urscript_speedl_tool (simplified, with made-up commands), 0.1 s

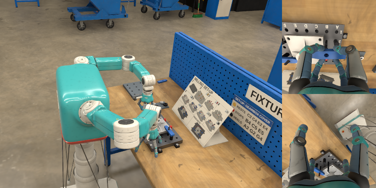R 97 913 968, -1 100 0, -48 0 88, 126, tips 0 -73 123, 72 0 123, 0 72 123, -72 0 123. L 90 947 1336, 0 100 0, -95 0 31, 34, tips 0 24 123, 24 0 122, 0 -24 122, -23 0 123. Base. Camera 1079, 3 53 85, 100 -6 0

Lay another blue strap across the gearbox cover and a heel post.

right: speedl(in_tool([0.000, 0.000, 0.000, 0.00, 0.00, 0.00]), a=5)
right: rq_move(0)
right: set_thumb([0.000, 0.000, 0.000])
right: set_index([0.000, 0.000, 0.000])
right: set_middle([0.000, 0.000, 0.000])
right: set_ring([0.000, 0.000, 0.000])
left: speedl(in_tool([0.004, -0.001, 0.011, 0.06, -0.01, 0.03]), a=5)
left: rq_move(217)
left: set_thumb([0.000, 0.000, 0.000])
left: set_index([0.000, 0.000, 0.000])
left: set_middle([0.000, 0.000, 0.000])
left: set_ring([0.000, 0.000, 0.000])
set_base([0.000, 0.000, 0.00])
